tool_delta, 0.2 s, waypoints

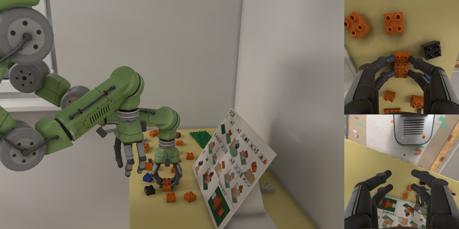R -121 455 843, 0 100 0, -49 0 87, 42, tips 18 -29 147, 18 29 147, -18 29 147, -18 -29 147. L -15 632 1048, 0 100 0, -100 0 -1, 25, tips 18 20 145, 18 -21 146, -18 -21 146, -18 20 146. Base. Camera 654, 0 33 94, 100 -1 0

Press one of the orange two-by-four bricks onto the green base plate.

R500500500500500500501t500499500i500500500m500500500r500500500 L498501491500500499485t500471486i500540477m500540477r500460477
